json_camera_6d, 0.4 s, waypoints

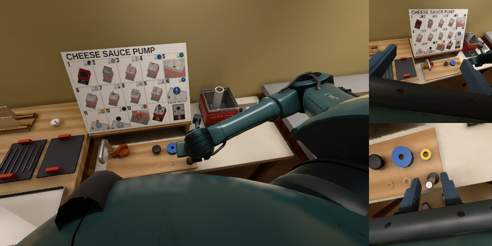R 24 101 596, -6 25 96, 99 -13 10, 34. L -378 38 109, 20 -46 87, 97 23 -10, 110. Base. Head -25 52. Camera 642, 0 -62 -79
{"right": {"position": [0.024, 0.101, 0.596], "rotation": [-0.148, -0.959, 0.243, 0.987, -0.127, 0.098], "gripper": 0.034}, "left": {"position": [-0.378, 0.038, 0.109], "rotation": [0.148, -0.861, -0.486, 0.969, 0.225, -0.103], "gripper": 0.110}, "base": [0.000, 0.000, 0.000], "head": [-0.437, 0.908]}

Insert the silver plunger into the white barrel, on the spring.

{"right": {"position": [0.024, 0.101, 0.595], "rotation": [-0.149, -0.958, 0.244, 0.987, -0.128, 0.100], "gripper": 0.000}, "left": {"position": [-0.378, 0.038, 0.109], "rotation": [0.148, -0.861, -0.486, 0.969, 0.225, -0.103], "gripper": 0.110}, "base": [0.000, 0.000, 0.000], "head": [-0.437, 0.908]}
